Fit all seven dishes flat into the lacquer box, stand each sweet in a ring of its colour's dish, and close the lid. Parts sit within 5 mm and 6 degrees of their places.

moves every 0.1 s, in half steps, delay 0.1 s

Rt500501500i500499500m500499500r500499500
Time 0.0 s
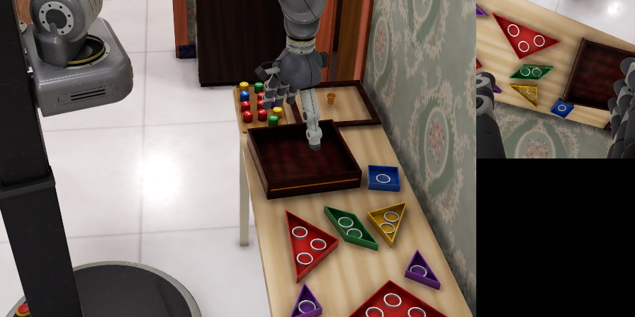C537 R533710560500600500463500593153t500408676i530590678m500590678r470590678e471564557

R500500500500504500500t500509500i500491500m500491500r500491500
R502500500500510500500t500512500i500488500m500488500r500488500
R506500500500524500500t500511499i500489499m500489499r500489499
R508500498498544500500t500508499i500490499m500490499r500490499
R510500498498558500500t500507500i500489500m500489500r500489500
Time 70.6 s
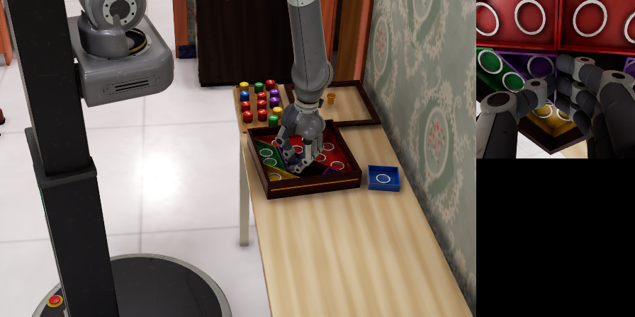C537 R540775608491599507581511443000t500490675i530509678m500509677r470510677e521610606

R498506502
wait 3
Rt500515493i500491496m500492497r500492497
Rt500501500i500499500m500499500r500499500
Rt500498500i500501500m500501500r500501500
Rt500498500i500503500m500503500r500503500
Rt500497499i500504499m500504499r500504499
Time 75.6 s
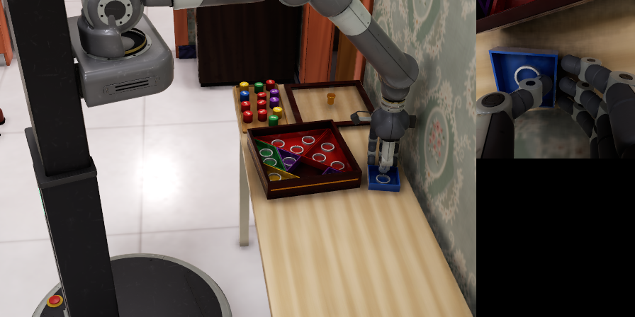C537 R600779609499600495512505599009t500483676i530515678m500515678r470515678e530643596

R500500500
Rt500505500i500497500m500496500r500497500
Ri500496500m500495500r500496500
Ri500496500m500495500
Rt500506500i500496500m500495500r500496500
Rt500501500i500496501m500499500r500496501
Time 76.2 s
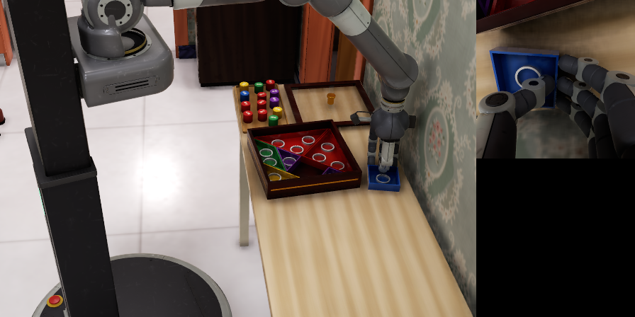C537 R600779609499600495512505599001t500487676i530512678m500511678r470512678e530643596

Ri500495500r500496500
Rt500507497i500498499m500496498r500498499
Rt500520491i500493496m500490496r500493496
Rt500530483i500488493m500484493r500488493
R500498500t500531482i500485493m500483493r500486493
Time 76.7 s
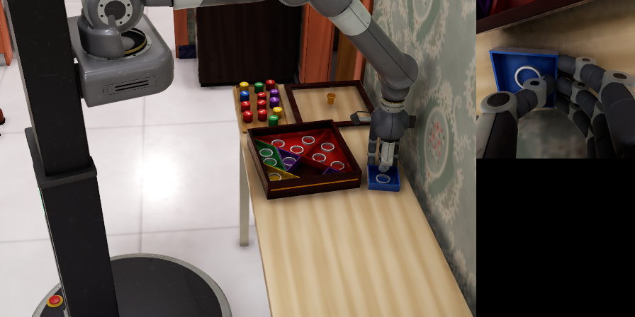C537 R600779609499600495512505599000t500489676i530510678m500510678r470510678e530643596

R500490500m500482492r500485493
R500474500
R500442500i500485493
R500414500
R500414500
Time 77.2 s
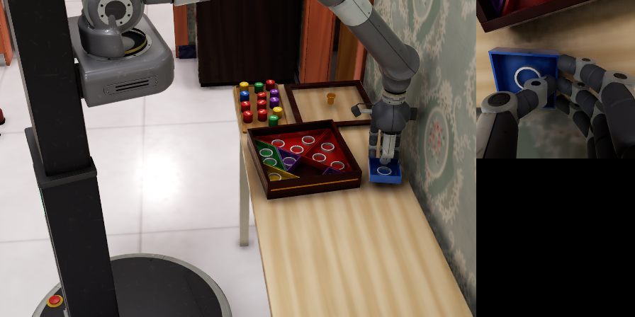C537 R600771609500600495512505599000t500490676i530510678m500509678r470510677e530636596

R498430498
R488460488502506500500
R473484475504514500500
R446496458508526500500e491448478
R422498449512538498500e487432461
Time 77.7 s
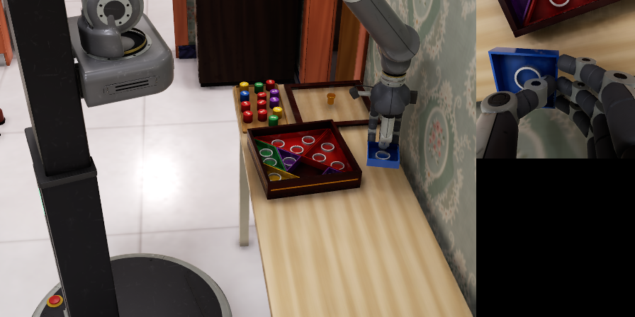C537 R595758605500600498520502598000t500490676i530510678m500509678r470510677e528620593

R406498456514544495500
R399498474514544495500
R398500500510534496500
R401500524506522498500
R408500544502510500500
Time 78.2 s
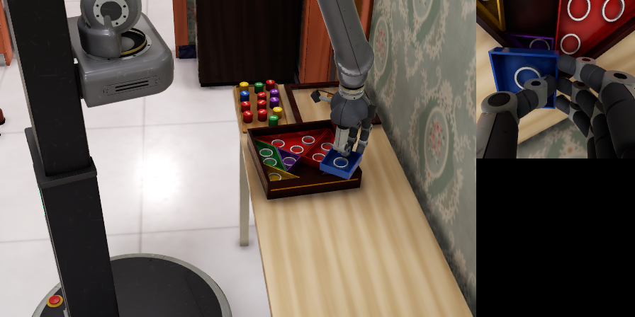C537 R569758599506599509553489584000t500490676i530510678m500509678r470510677e523602583

R418500557
R442500548500500502500
R471500529
R490500512
hold
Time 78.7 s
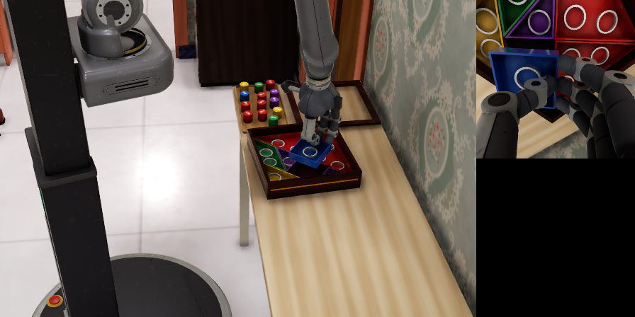C537 R553758610506599509556489582000t500490676i530510678m500509678r470510677e519596591

hold
hold
hold
R498508500
R498518500502500498500
R500526498
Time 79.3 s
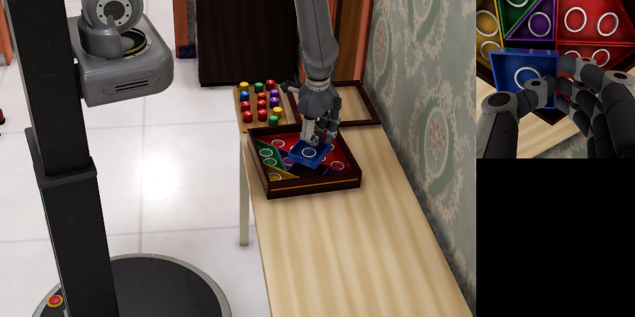C537 R553760610506599510556489582000t500490676i530510678m500509678r470510677e519597591

R500530498502498498500
R500532500502498498500
R500532500502500498500
R500530498
R498526500
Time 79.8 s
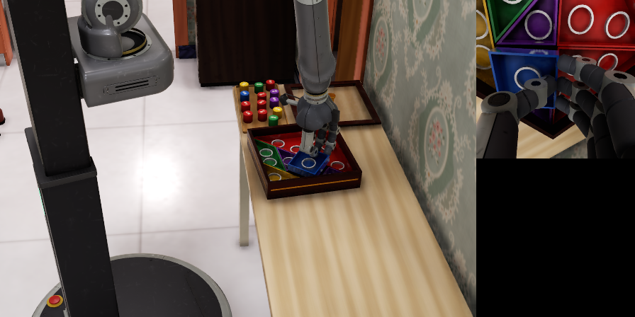C537 R553768610508599512555486582000t500490676i530510678m500510678r470510677e523604588

R500522498
R500520498
R500514498
R500508498
Rt500528484i500484493r500484493
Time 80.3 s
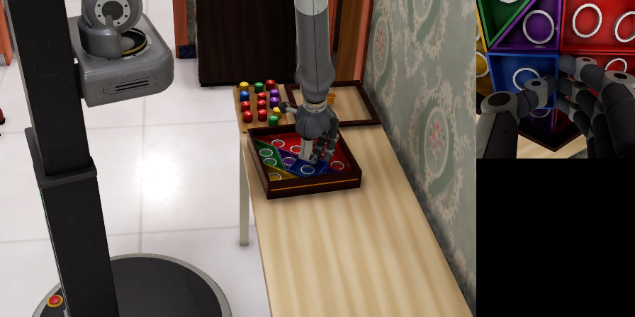C537 R553774610508599512555486582000t500490675i530510678m500510678r470510677e526610588

hold
hold
Rt500515493i500492497m500491497r500492497
R500498500t500501500i500499500m500499500r500499500
Rt500499500i500501500m500501500r500502500
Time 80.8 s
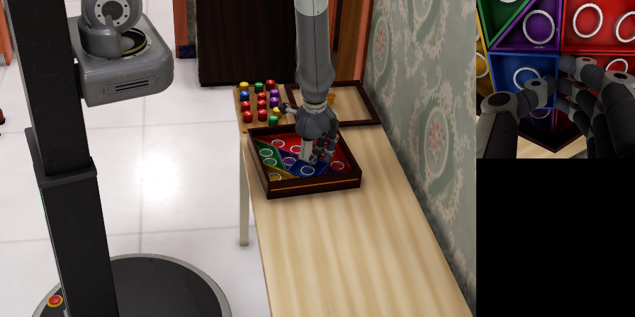C537 R553774610508599512555486582000t500490676i530510678m500510678r470510678e526610588

R500498500t500498500i500503500m500503500r500503500
Rt500497499i500504499m500504499r500504499
Rt500497499
Rt500496500r500502500
Rt500497500
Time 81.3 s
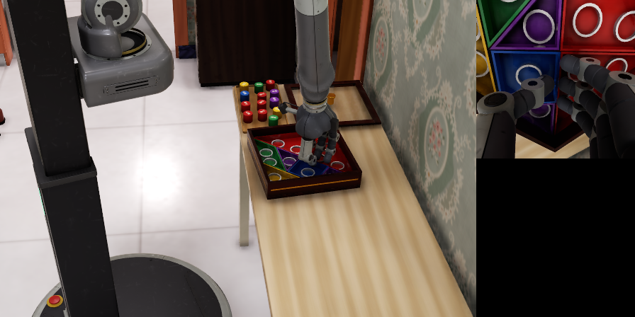C537 R553774610508599512555486582006t500485676i530515677m500514678r470514677e526610588

hold
hold
R500488500
R500472500
R498446500
R498428500
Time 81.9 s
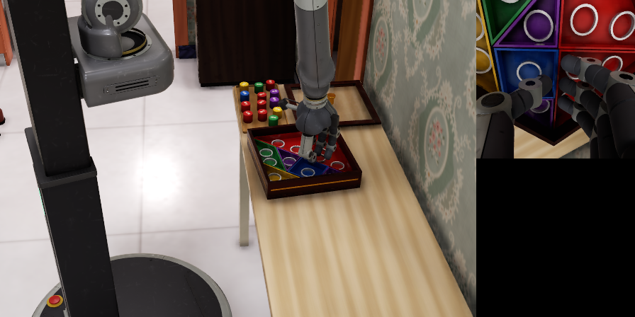C537 R553769610508599512555486582008t500483676i530515677m500515678r470515678e525607588

R500438500
R500462500
R500486500
hold
R500500500
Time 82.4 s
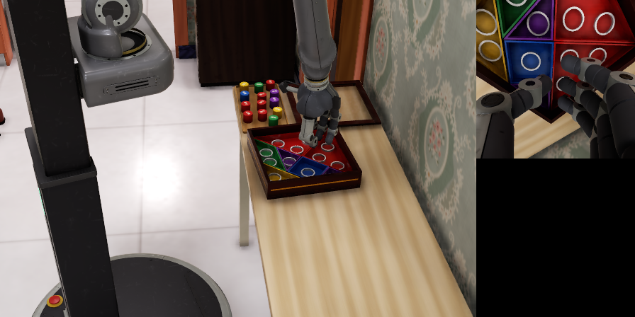C537 R553758610508599512555486582008t500483676i530515677m500515678r470515678e519596588

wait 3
Rt500496502i500506503m500504502r500506503
Rt500478507i500528507m500522506r500525506
Rt500456508i500561504m500549507r500574500
Rt500438501i500585489m500564500r500596482
Rt500444495i500576478m500556494r500581475
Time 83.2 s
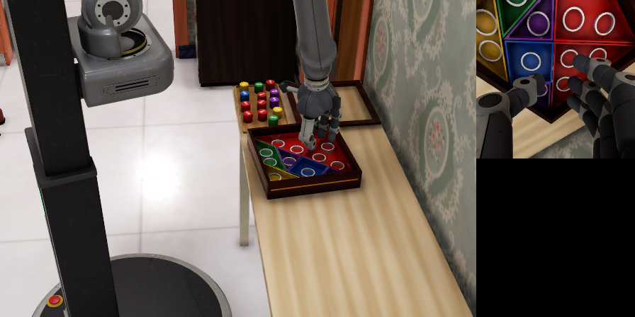C537 R553758610508599512555486582046t500466682i530541685m500535684r470541685e519596588

Rt500462493i500552475
Rt500479494r500518486
Rt500488496i500514490r500507494
Rt500494497
R496500498t500497499r500505496
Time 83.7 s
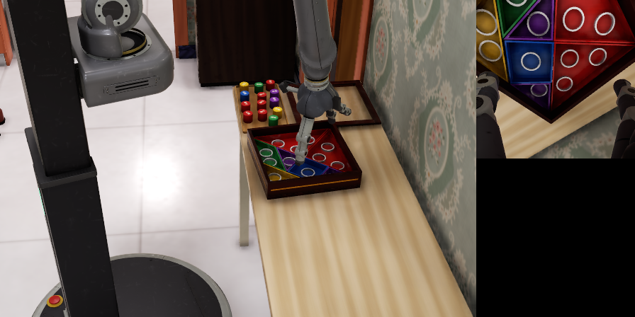C537 R553758610508599512555486582153t500410677i530621660m500590678r470621660e519596588

R488500496r500502498
R466500489
R435500477r500501499
R417498471
R413498471r500503497
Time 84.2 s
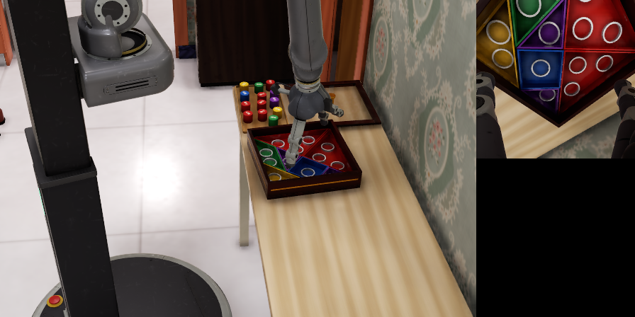C537 R545758607508599512555486582153t500407676i530625657m500591678r470623659e519594586

R429500477
R457502486
R482500493
R494500498
hold
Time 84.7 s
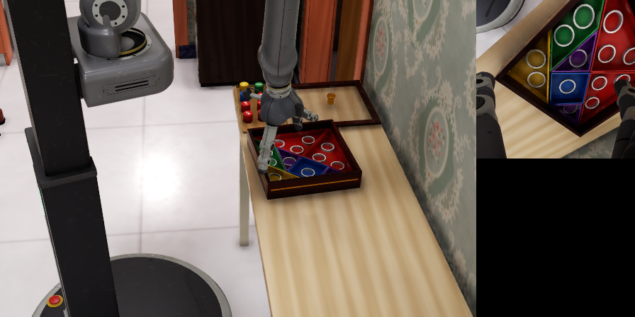C537 R529758602508599512555486582153t500407676i530625657m500591678r470622659e518592581

hold
hold
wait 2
B500500503
B500500509
B500500517
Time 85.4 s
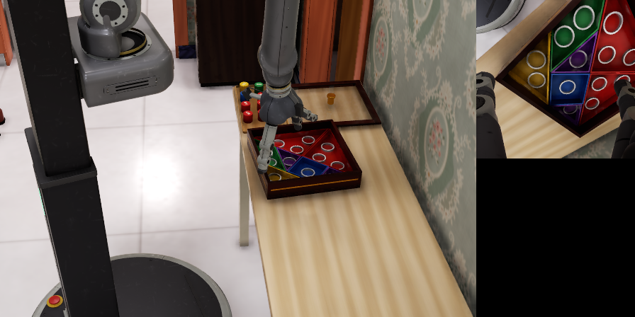C537 R529758602508599512555486583153t500407676i530625657m500591678r470622659e518592581

B500500524
B500500530
B500500536
B500500542
R498500502 B500500547
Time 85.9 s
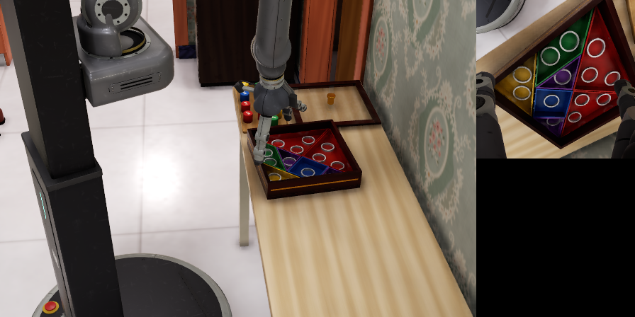C537 R524758614506599513545486588153t500407676i530625657m500591678r470622659e516592591

B500500553
B500500558
B500500563
B500500566
B500500570
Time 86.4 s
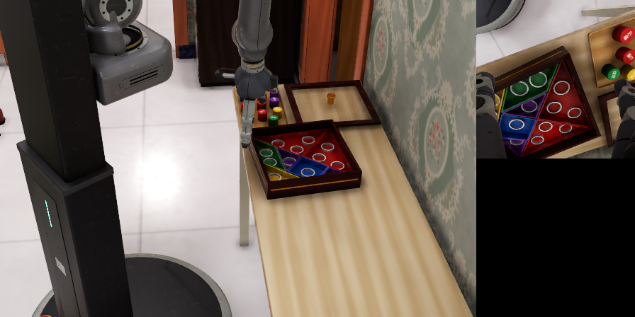C537 R511758636504599514525486596153t500407676i530625657m500591678r470622659e508592610

B500500574
B500500577
B500500579
B500500580
B500500581
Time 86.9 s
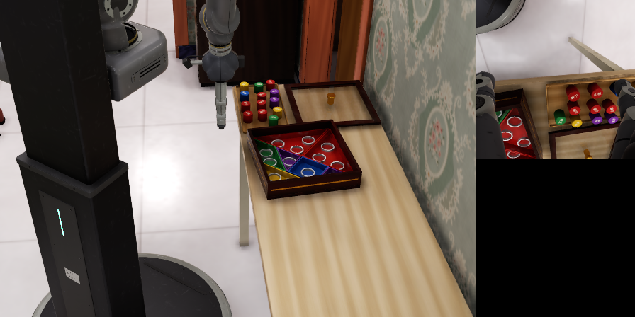C537 R487758658499599514496486599153t500407676i530625657m500591678r470622659e492592633

B500500583
R499500501 B500500583
B500500582
B500500581
B500500580
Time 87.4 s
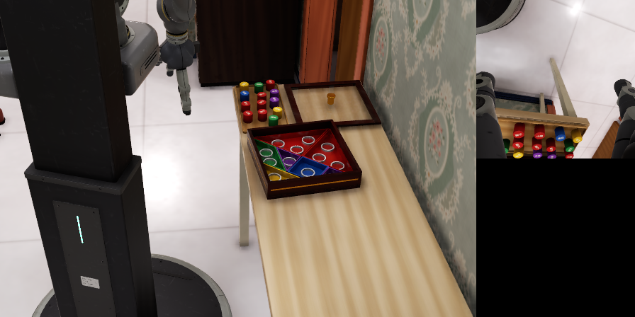C537 R454758674495599513465486593153t500407676i530625657m500591678r470622659e467592652

B500500578
B500500575
B500500572
R502500499 B500500569
B500500565
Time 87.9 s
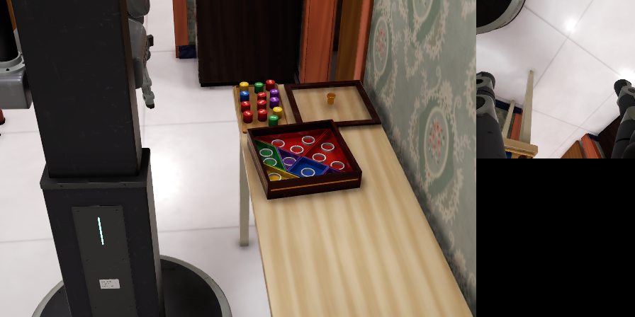C537 R422758679492599511440486578153t500407676i530625657m500591678r470622659e440592661

B500500559
B500500555
B500500550
B500500544
B500500538
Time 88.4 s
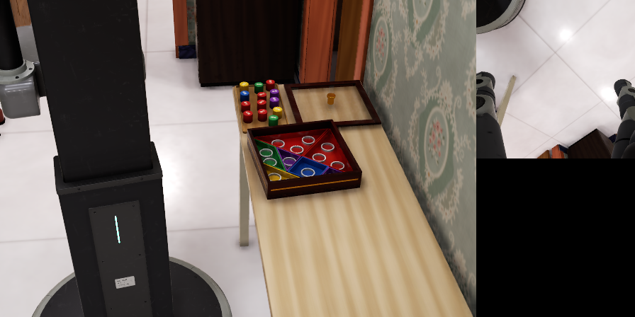C537 R397758676489599509424486564153t500407676i530625657m500591678r470622659e418592663

R502498500 B500500532
B500500526
B500500519
B500500512
R502500502 B500500506
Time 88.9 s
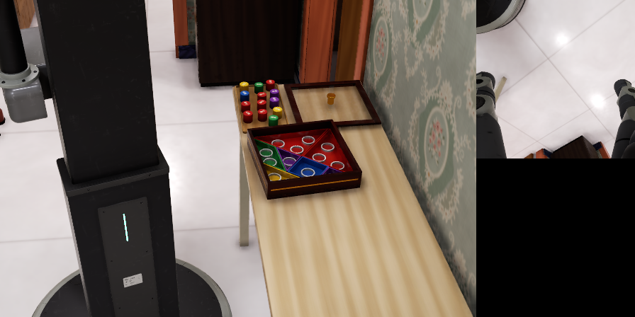C537 R386758673489599508418486555153t500407676i530625657m500591678r470622659e407591662

B504500502
B513500500
B525500499
B536500499
B545500500
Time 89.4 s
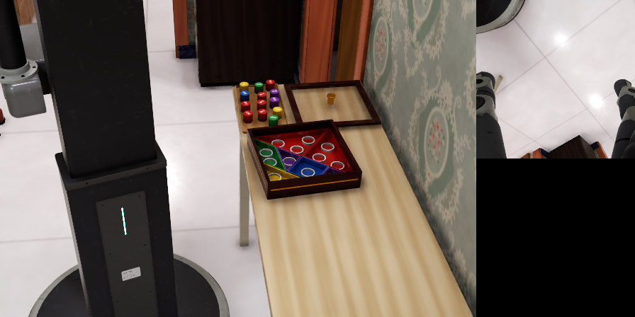C537 R383758680488599508418486555153t500407676i530625657m500591678r470622659e405591667

B553500500
B559500500
B562500500
B564500500
B563500500
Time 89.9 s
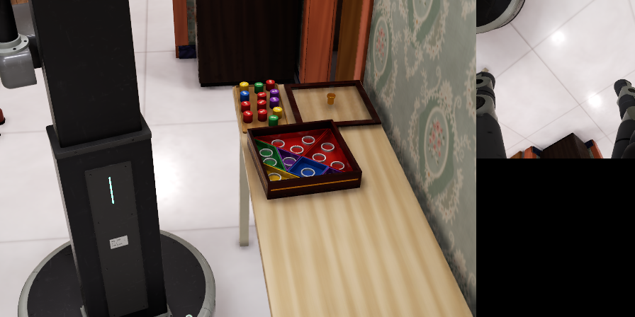C537 R371758709488599508418486555153t500407676i530625657m500591678r470622659e394591694

B559500500
B553500500
B547500500
R500500498 B538500500
B527500500
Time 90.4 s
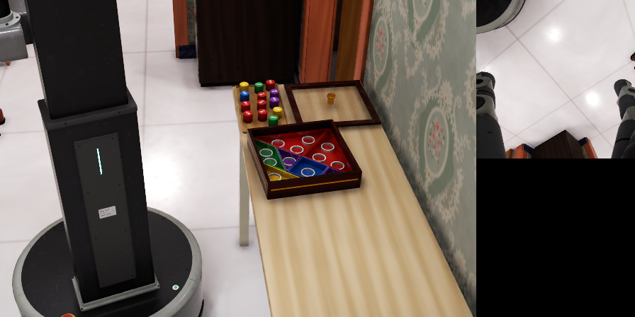C537 R360758737488599508418486555153t500407676i530625657m500591678r470622659e382591724

B515500500
B505500499
B500500493
B499500484
B499500474
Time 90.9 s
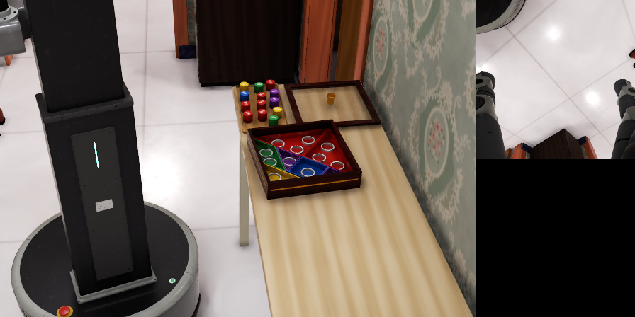C537 R360758742489599508418486556153t500407676i530625657m500591678r470622659e379592731

R502500502 B500500466
B500500457
R502500500 B500500450
B500500443
B500500437
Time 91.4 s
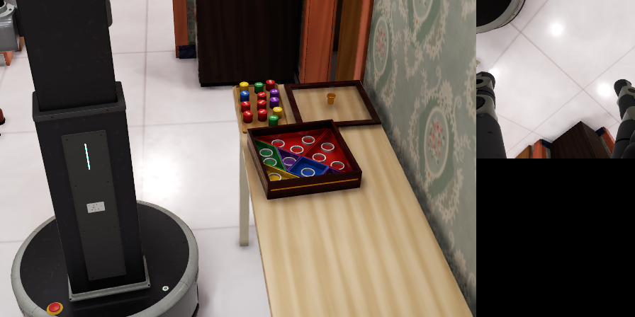C537 R377758747490599510428486568153t500407676i530625657m500591678r470623659e394592732

B500500431
B500500427
R502500499 B500500424
B500500422
B500500421
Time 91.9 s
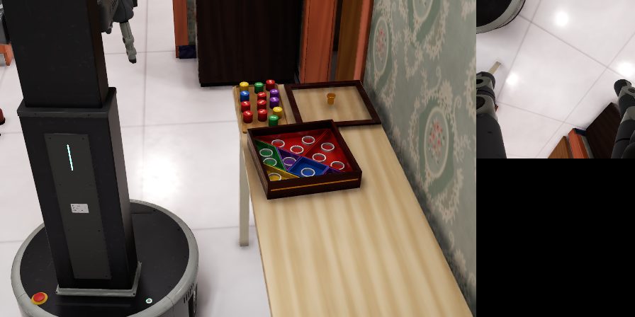C537 R409758747493599512450486585153t500407676i530625657m500591678r470623659e420592729

B500500421
B500500422
B500500423
B500500427
B500500432
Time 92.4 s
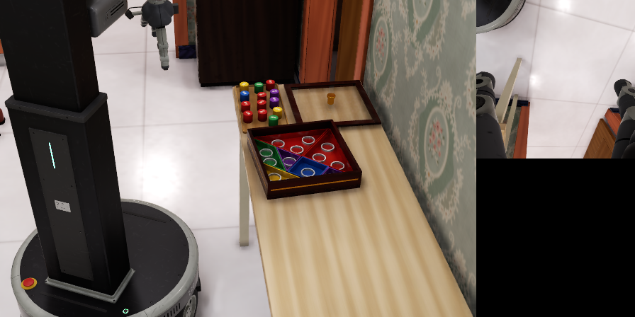C537 R442758738497599514478486596153t500407676i530625657m500591678r470623659e447592717

B500500437
B500500442
B500500449
R499500502 B500500457
B500500466
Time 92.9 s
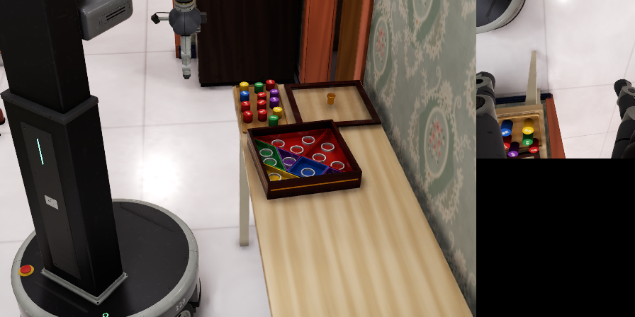C537 R463758724500599514500486599153t500407676i530625657m500591678r470623659e465592702

B500500475
B500500484
R499498502 B500500492
hold
hold
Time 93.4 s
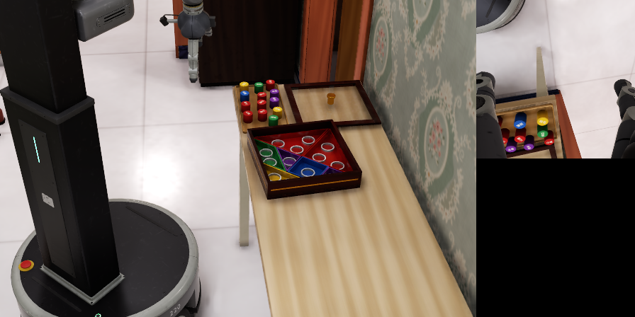C537 R469758720501599514507486599153t500407676i530625657m500591678r470623659e470592696

hold
Rt500502500m500497500r500502498
R503500499t500511500m500489500
R507500500500496500500t500511500m500489500
R513500499500494500500t500510499m500489499
R521500497500490500500t500508499m500490499
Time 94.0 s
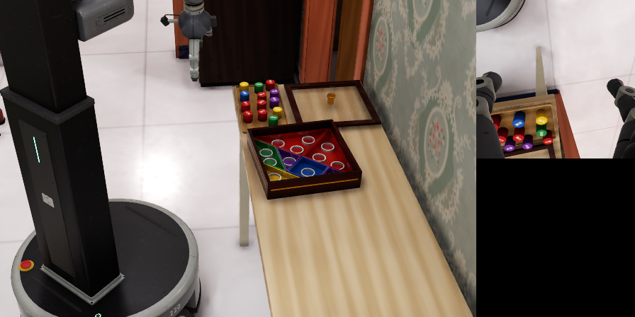C537 R470758720501599514505486599139t500417677i530625657m500580679r470622660e470591696

R528500494500486500500t500507499m500489500
R536500492500484500500t500507499m500488500
R545500493500480500500t500507499m500488500
R549500493500478500500t500507500m500488500
R552500493502478501500t500508500m500488500
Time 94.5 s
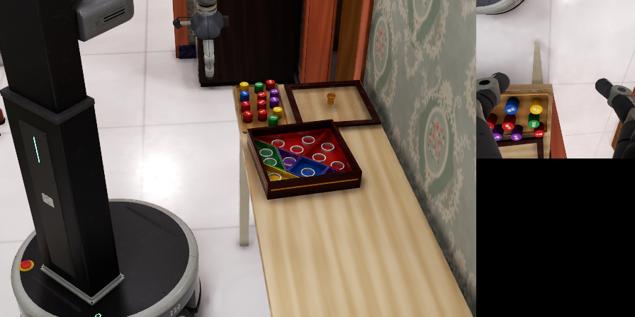C537 R480758718499599514489486598112t500428676i530625657m500563678r470622660e474592690

R553500491502476501500t500508500m500488500
R553500491500476500500t500509500m500488500
R553504491500476500500t500509500m500488500
R550510492500476500500t500510500m500488500
R549518491500478500500t500510500m500488500
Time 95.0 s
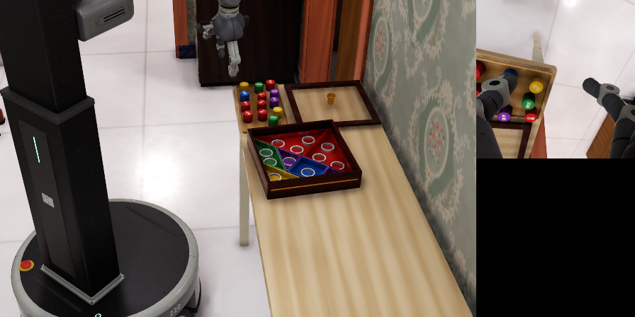C537 R494758716495599514466485593084t500438676i530625657m500545678r470622660e482596680

R546524491500480500500t500510500m500488500
R539530494500482500500t500509500m500489500
R531530496500486500500t500511500m500495500
R523524498501490498500t500512500m500496500
R515518498501494498500t500512500
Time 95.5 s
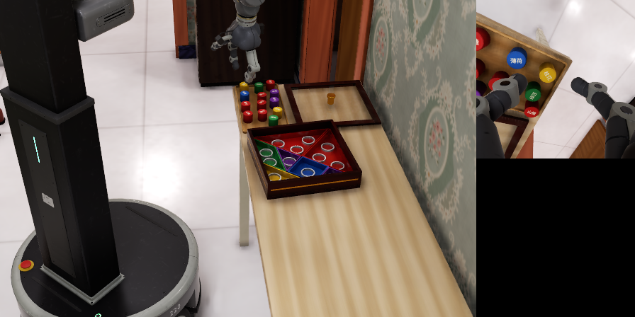C537 R505766714492599512451485586056t500452676i530625657m500531678r470622660e489605674

R507512500500496500500t500512500m500498500
Rt500512500
R500500500t500507499i500497502m500488497r500501499
R500500500t500503500i500499500m500499500r500503497
Rt500506498i500499501m500492498r500502498
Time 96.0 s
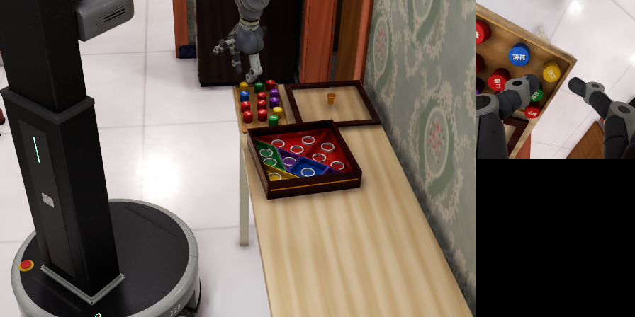C537 R507768714492599512448485584034t500467676i530623658m500524677r470621660e490608674

Rt500502500i500502498m500506501r500505496
hold
Rr500504497
Ri500501500r500501499
R501500498
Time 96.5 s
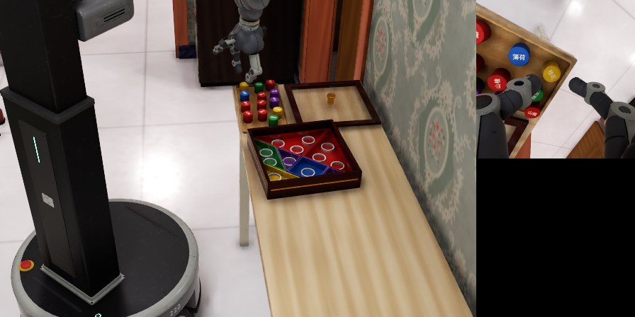C537 R507768714492599512448485584036t500469676i530624657m500528678r470626656e490608674

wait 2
Rr500502498
hold
R500506500
R500520500r500503497
R500530500
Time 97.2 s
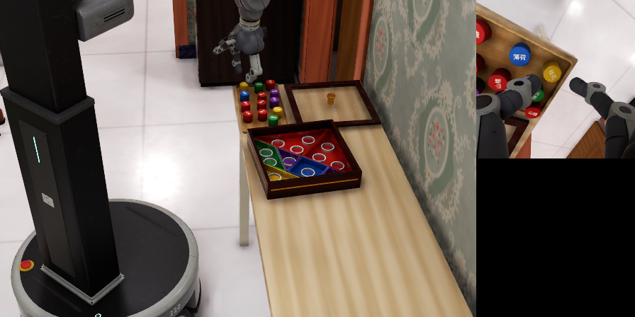C537 R507768714492599512448485584037t500469676i530625657m500529678r470622659e491609674

R500534500
R501530498
R501522498
R500512500
hold
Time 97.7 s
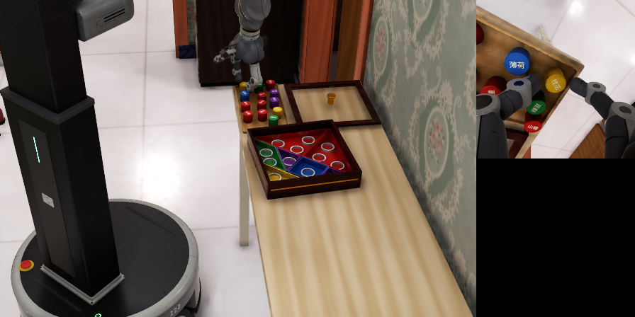C537 R507776714492599512448485584037t500469676i530625657m500529678r470622659e493616675

hold
hold
Rt500504500m500496500r500502498
hold
Rt500504500
Rt500504500m500496500r500503497
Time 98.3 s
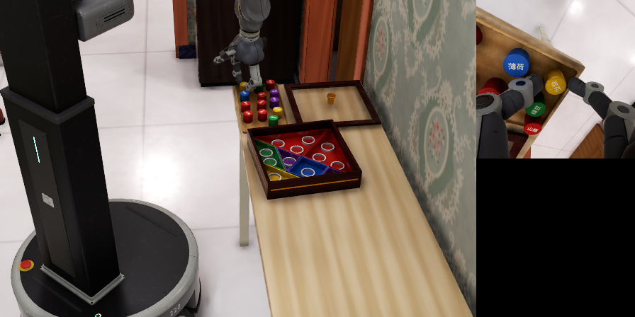C537 R507777714492599512448485584031t500472676i530625657m500526678r470621660e493616675

Rt500504500m500496500
Rt500504500
Rt500501500
Rt500504498i500497502m500493497r500501499
Rt500508497i500493506m500487495r500497502
Ri500493506m500486495r500493505
Rt500509497i500492506r500493505
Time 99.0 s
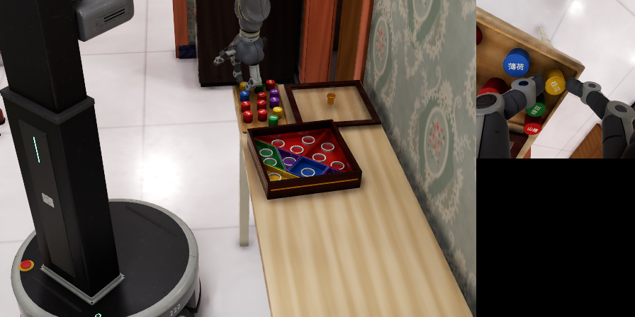C537 R507777714492599512448485584024t500475675i530621660m500522677r470617664e493616675

Ri500492506r500496503
Ri500492506r500499501
Ri500492505
Ri500492505r500501499
R500494500i500492505
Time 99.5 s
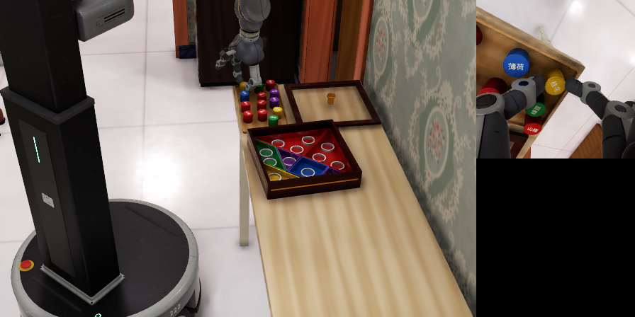C537 R507777714492599512448485584024t500475675i530609669m500522677r470608670e493616675

R499486497i500492505
R501466487i500493504r500497502
R505440465i500496502r500495503
R511432438
R513442411i500498500r500498501
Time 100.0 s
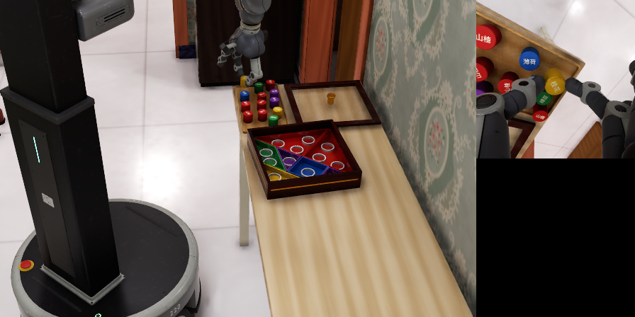C537 R508767708493599512448486584024t500475675i530599675m500522677r470605672e491609671

R515464398r500498501
R517486390i500497501
R518498389
R518500389i500497501r500498501
R518500389
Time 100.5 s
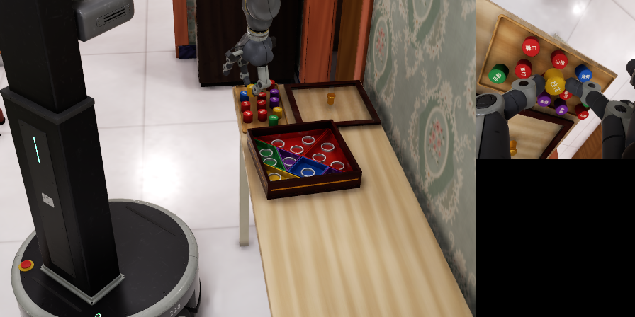C537 R513761679492599513448485584024t500475675i530596676m500522677r470602673e491601647

R516500389
R517500388
R518500389e484506421
R518500389r500498501e482508424
R517500390e479510425
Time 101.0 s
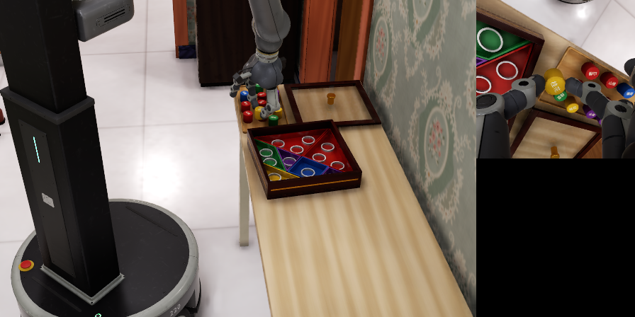C537 R517761648492599513448485584024t500475675i530594676m500522677r470601674e488602623

R518500389e476512426
R517500388e476514430
R518500389e473516434
R517500390e473520438
R517500395e475520446
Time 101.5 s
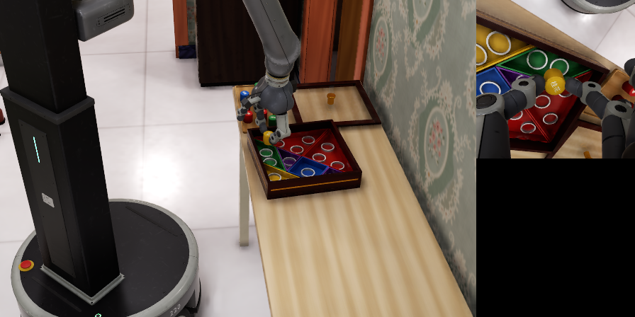C537 R522761617492599513448485584024t500475675i530594676m500522677r470599675e481605602

R514502407e480520457
R512508429
R507516459
R503516483
hold
